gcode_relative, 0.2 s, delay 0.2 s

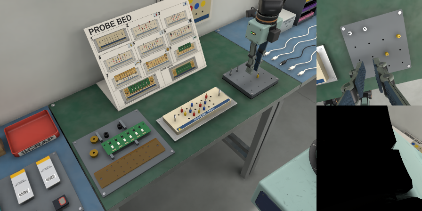R 470 -239 93, 0 0 -100, 6 -100 0, 20. Base. Camera -8 411 690, 61 -32 -72, -51 -86 -5

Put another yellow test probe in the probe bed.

G91 G1 X0.9 Y-8.1 Z-11.8 A0.0 B0.1 C-0.2 S19.5
